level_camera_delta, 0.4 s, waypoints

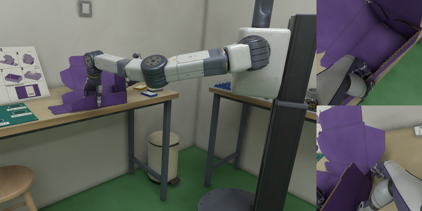R -213 320 1251, -51 62 -59, -67 14 73, 86, tips 14 -2 125, 21 99 126, 4 99 126, -13 98 122, -27 98 106. L -273 351 1065, 15 94 -30, 44 -34 -83, 0, tips 16 -40 122, 21 -54 121, 5 -54 121, -13 -59 120, -28 -59 109. Camera 1186, 1 31 95, 100 -3 0

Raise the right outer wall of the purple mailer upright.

R498500492500501500478t500516500i499491501m500495500r500495500l500496502 L501519492497500498501t501481492i500506499m499499500r500500500l501500500
